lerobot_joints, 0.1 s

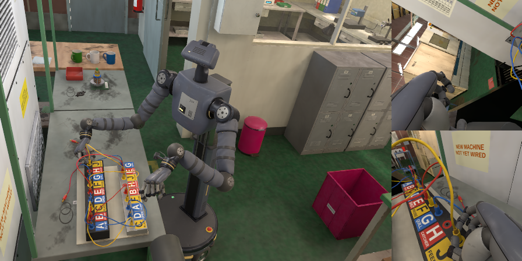R joints 21 15 8 81 62 -75 -5, 585 -207 69, -9 70 -70, 99 16 4, 2, tips 19 35 107, 20 58 107, 6 46 63, -10 43 56, -22 42 51. L joints 34 35 -19 114 5 -86 11, 610 330 257, 33 45 -83, -94 9 -32, 35, tips 15 -12 111, 15 -81 112, 7 -44 74, -10 -40 66, -21 -39 59. Torso joints 781. Base. Camera 1240 1012 1237, -64 -53 -55, -70 70 14
{"right_j1.pos": 20.9, "right_j2.pos": 15.2, "right_j3.pos": 7.7, "right_j4.pos": 80.9, "right_j5.pos": 61.9, "right_j6.pos": -75.0, "right_j7.pos": -5.1, "right_grip.pos": 2, "right_thumb_x.pos": 19.4, "right_thumb_y.pos": 34.5, "right_thumb_z.pos": 106.5, "right_index_x.pos": 20.1, "right_index_y.pos": 57.8, "right_index_z.pos": 107.3, "right_middle_x.pos": 6.4, "right_middle_y.pos": 45.6, "right_middle_z.pos": 62.7, "right_ring_x.pos": -10.4, "right_ring_y.pos": 42.9, "right_ring_z.pos": 55.6, "right_little_x.pos": -21.9, "right_little_y.pos": 41.9, "right_little_z.pos": 50.8, "left_j1.pos": 34.1, "left_j2.pos": 34.7, "left_j3.pos": -19.3, "left_j4.pos": 114.4, "left_j5.pos": 5.0, "left_j6.pos": -85.6, "left_j7.pos": 11.1, "left_grip.pos": 37, "left_thumb_x.pos": 14.9, "left_thumb_y.pos": -12.3, "left_thumb_z.pos": 110.7, "left_index_x.pos": 15.2, "left_index_y.pos": -81.1, "left_index_z.pos": 111.7, "left_middle_x.pos": 6.6, "left_middle_y.pos": -43.6, "left_middle_z.pos": 74.4, "left_ring_x.pos": -9.6, "left_ring_y.pos": -39.9, "left_ring_z.pos": 65.7, "left_little_x.pos": -21.4, "left_little_y.pos": -39.2, "left_little_z.pos": 59.5, "t1.pos": 781.3, "forward.pos": 0.0, "left.pos": 0.0, "turn_left.pos": 0.0}

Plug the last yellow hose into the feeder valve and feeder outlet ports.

{"right_j1.pos": 20.9, "right_j2.pos": 15.3, "right_j3.pos": 7.7, "right_j4.pos": 80.5, "right_j5.pos": 61.9, "right_j6.pos": -75.0, "right_j7.pos": -5.4, "right_grip.pos": 0, "right_thumb_x.pos": 21.9, "right_thumb_y.pos": 57.5, "right_thumb_z.pos": 91.6, "right_index_x.pos": 23.5, "right_index_y.pos": 36.8, "right_index_z.pos": 92.8, "right_middle_x.pos": 6.5, "right_middle_y.pos": 45.3, "right_middle_z.pos": 62.0, "right_ring_x.pos": -10.3, "right_ring_y.pos": 43.6, "right_ring_z.pos": 55.1, "right_little_x.pos": -21.7, "right_little_y.pos": 41.6, "right_little_z.pos": 50.3, "left_j1.pos": 34.2, "left_j2.pos": 34.7, "left_j3.pos": -19.4, "left_j4.pos": 114.4, "left_j5.pos": 4.9, "left_j6.pos": -85.7, "left_j7.pos": 11.1, "left_grip.pos": 37, "left_thumb_x.pos": 14.8, "left_thumb_y.pos": -11.5, "left_thumb_z.pos": 110.6, "left_index_x.pos": 15.2, "left_index_y.pos": -81.0, "left_index_z.pos": 111.6, "left_middle_x.pos": 6.6, "left_middle_y.pos": -43.6, "left_middle_z.pos": 74.5, "left_ring_x.pos": -9.6, "left_ring_y.pos": -39.8, "left_ring_z.pos": 65.7, "left_little_x.pos": -21.2, "left_little_y.pos": -39.2, "left_little_z.pos": 59.5, "t1.pos": 781.1, "forward.pos": 0.0, "left.pos": 0.0, "turn_left.pos": 0.0}
